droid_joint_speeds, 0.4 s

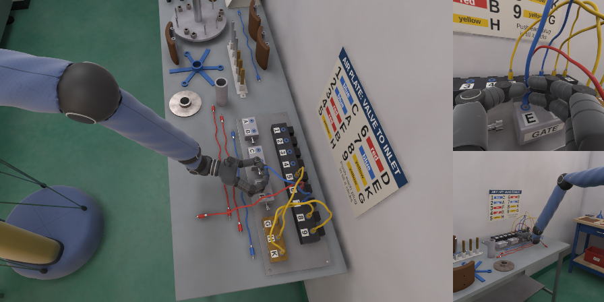R joints -1 85 -75 72 -13 -74 -94, 156 -1210 84, -7 -99 -8, -100 7 5, 2, tips 0 -15 161, 15 8 160, -15 11 161. Torso joints 899. Base. Camera -252 -1130 1041, 46 7 -88, 13 -99 -1

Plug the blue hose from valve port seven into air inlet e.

[0.00, -0.02, -0.01, -0.03, 0.02, 0.01, -0.02, 1.00, 0.000, 0.010, -0.008, 0.000, -0.007, -0.003, 0.000, -0.007, -0.005, 0.000, 0.000, 0.000, 0.000]
